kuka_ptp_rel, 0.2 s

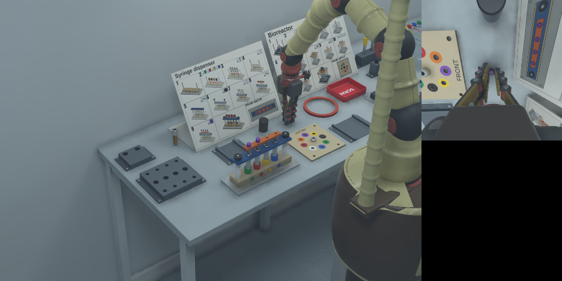R joints 5 24 38 85 0 33 -96, 600 -46 23, -1 0 -100, 100 3 -1, 12. Torso joints 271. Base. Camera -959 1381 1460, 66 -45 -59, -57 -82 -1

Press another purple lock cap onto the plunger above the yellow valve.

PTP_REL {A1 -0.56, A2 -3.22, A3 -0.76, A4 1.89, A5 0.01, A6 2.06, A7 0.55}
GRIP(0.4)
